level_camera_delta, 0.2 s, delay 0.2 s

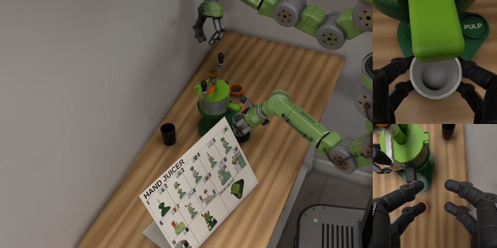R -16 1250 1577, -16 90 -41, -88 6 48, 27, tips 19 -22 147, 18 22 146, -18 22 146, -18 -22 146. L 93 1502 1359, -52 78 35, 56 0 83, 43, tips 19 30 146, 18 -29 146, -18 -30 147, -18 31 147. Base. Camera 1572, -6 74 67, 100 8 0

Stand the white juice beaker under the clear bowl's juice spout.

R500500500500500500499t500501500i500500500m500501500r500500500 L499508500499500500485t500489497i500517495m500518495r500481495 B500500500
